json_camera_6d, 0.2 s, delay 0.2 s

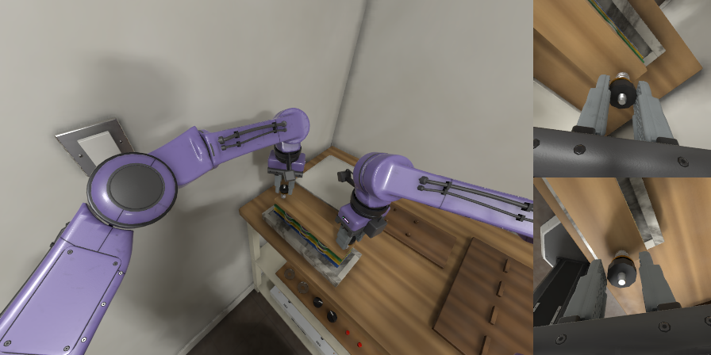R 203 149 499, 0 73 68, 90 -30 32, 37. L 54 32 618, 0 73 69, -98 -13 14, 28. Base. Head -3 43. Camera 1447, 0 -73 -68
{"right": {"position": [0.203, 0.149, 0.499], "rotation": [-0.444, -0.609, 0.657, 0.896, -0.304, 0.324], "gripper": 0.037}, "left": {"position": [0.054, 0.032, 0.618], "rotation": [-0.196, 0.675, -0.711, -0.981, -0.134, 0.143], "gripper": 0.028}, "base": [0.000, 0.000, 0.000], "head": [-0.052, 0.749]}

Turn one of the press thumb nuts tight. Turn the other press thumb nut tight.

{"right": {"position": [0.202, 0.150, 0.499], "rotation": [-0.651, -0.516, 0.557, 0.759, -0.444, 0.476], "gripper": 0.017}, "left": {"position": [0.053, 0.032, 0.618], "rotation": [-0.199, 0.674, -0.711, -0.980, -0.136, 0.145], "gripper": 0.017}, "base": [0.000, 0.000, 0.000], "head": [-0.052, 0.749]}
